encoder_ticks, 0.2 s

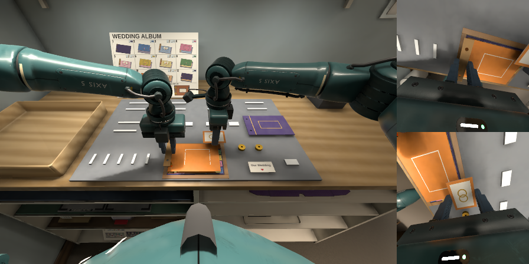R joints 96 21 -98 89 -84 84 -23, 478 -52 68, 0 1 -100, 100 0 0, 54. L joints 108 29 -112 107 -78 73 74, 420 92 62, 0 1 -100, 1 -100 -1, 19. Torso joints 341. Base. Head 0 44. Camera 112 0 433, 72 0 -69, 0 -100 0
3137,2288,937,3063,1088,3006,1789,54,3275,2374,769,3265,1155,2881,2890,19,341,0,0,2048,2049,2547

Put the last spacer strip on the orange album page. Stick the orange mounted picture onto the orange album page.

3137,2288,937,3064,1088,3006,1789,48,3265,2358,768,3263,1146,2872,2903,13,341,0,0,2048,2047,2548
